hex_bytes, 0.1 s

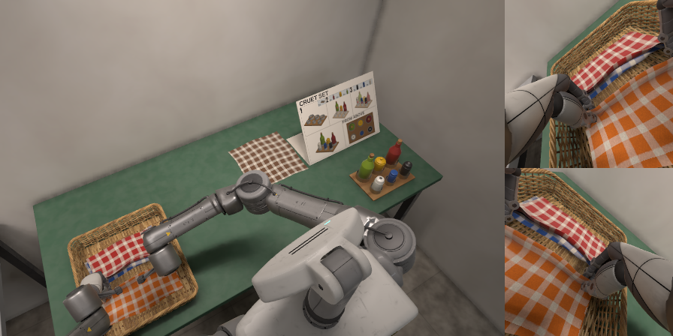R -331 1133 474, 3 100 -5, -50 6 87, 0, tips 17 42 134, 25 58 135, 7 58 135, -11 56 131. L -508 1132 373, 3 100 -5, 50 -6 -87, 0, tips 17 -43 135, 25 -58 136, 7 -58 136, -11 -56 131. Base. Camera 1165, -1 78 63, 100 1 0

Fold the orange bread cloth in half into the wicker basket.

8018128017D4801800F558027E28028008147FC80381A7FF8008138007FB7EE7FE83D801800FDB7FF8187FD8047EC7FC7FE7E27FB8007EF7FF800800800
